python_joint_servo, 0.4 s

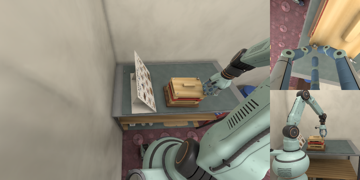R joints 40 19 112 4 45 -33, 345 -284 210, 0 0 -100, 99 -16 0, 21, tips 0 -17 147, 13 7 147, -20 12 146. Torso joints 319. Base. Camera 38 206 737, 54 -3 -84, -5 -100 0
arm.servo_j([0.692, 0.339, 1.953, 0.069, 0.792, -0.579])
arm.gripper.move(0.021)
arm.move_thumb(0.000, -0.017, 0.147)
arm.move_index(0.013, 0.007, 0.147)
arm.move_middle(-0.020, 0.012, 0.146)
torso.move(0.319)
base.move(0.000, 0.000, 0.000)

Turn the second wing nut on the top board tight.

arm.servo_j([0.682, 0.342, 1.949, 0.062, 0.789, -1.132])
arm.gripper.move(0.020)
arm.move_thumb(0.000, -0.017, 0.146)
